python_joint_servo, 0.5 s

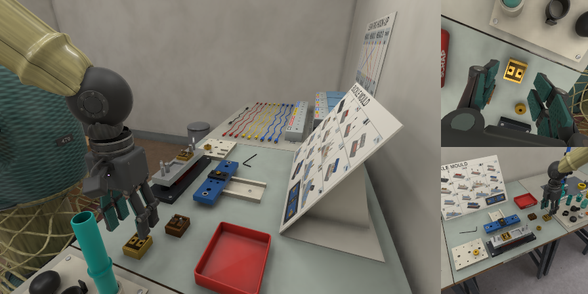R joints 153 22 11 118 -36 -44 121, 643 -260 78, 0 1 -100, -100 5 0, 58. Torso joints 416. Camera 896 -526 372, -25 88 -41, 97 26 -2
arm.servo_j([2.679, 0.386, 0.192, 2.051, -0.628, -0.770, 2.104])
arm.gripper.move(0.058)
torso.move(0.416)

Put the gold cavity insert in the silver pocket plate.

arm.servo_j([2.674, 0.371, 0.181, 2.052, -0.613, -0.760, 2.136])
